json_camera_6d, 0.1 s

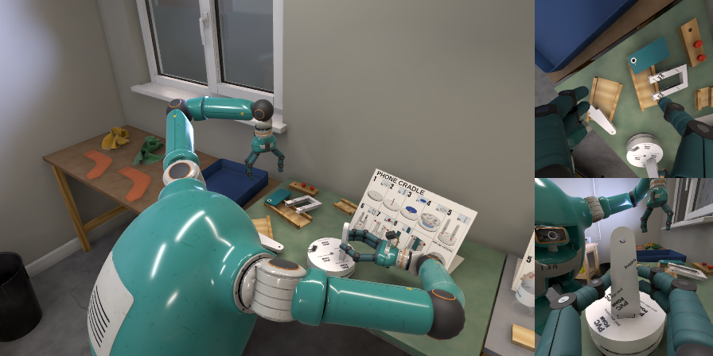R 242 194 1094, -89 -24 38, 45 -48 75, 31, tips 0 -24 145, 12 24 146, -12 26 146. L -7 -24 1306, 3 84 54, 94 -20 26, 97, tips 0 58 145, 12 -56 146, -12 -56 146. Base. Camera 855, -2 -85 -52
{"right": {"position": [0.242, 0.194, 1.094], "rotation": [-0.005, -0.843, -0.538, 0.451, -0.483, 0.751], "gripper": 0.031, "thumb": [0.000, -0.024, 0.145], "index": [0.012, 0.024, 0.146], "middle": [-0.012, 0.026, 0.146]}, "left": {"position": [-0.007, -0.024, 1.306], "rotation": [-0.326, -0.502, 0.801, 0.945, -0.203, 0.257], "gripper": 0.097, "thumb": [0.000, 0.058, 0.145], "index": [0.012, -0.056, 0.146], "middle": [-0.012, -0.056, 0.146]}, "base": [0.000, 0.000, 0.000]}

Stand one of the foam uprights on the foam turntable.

{"right": {"position": [0.243, 0.209, 1.102], "rotation": [-0.011, -0.849, -0.528, 0.451, -0.475, 0.755], "gripper": 0.016, "thumb": [0.000, -0.001, 0.136], "index": [0.012, 0.005, 0.140], "middle": [-0.012, 0.008, 0.141]}, "left": {"position": [-0.006, -0.023, 1.306], "rotation": [-0.325, -0.502, 0.802, 0.945, -0.202, 0.257], "gripper": 0.097, "thumb": [0.000, 0.058, 0.145], "index": [0.012, -0.057, 0.146], "middle": [-0.012, -0.057, 0.146]}, "base": [0.000, 0.000, 0.000]}
